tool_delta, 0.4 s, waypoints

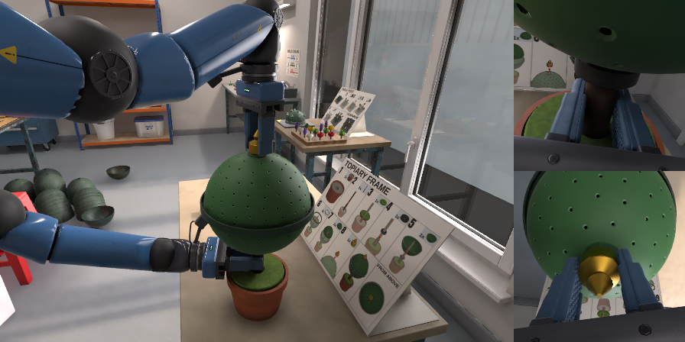R 5 180 562, 0 100 0, -53 0 85, 38. L 4 459 562, 100 5 2, 2 0 -100, 29. Base. Camera 595, 0 39 92, 100 -1 0

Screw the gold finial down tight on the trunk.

R500500500500500608490 L500500499500500500471 B500500500
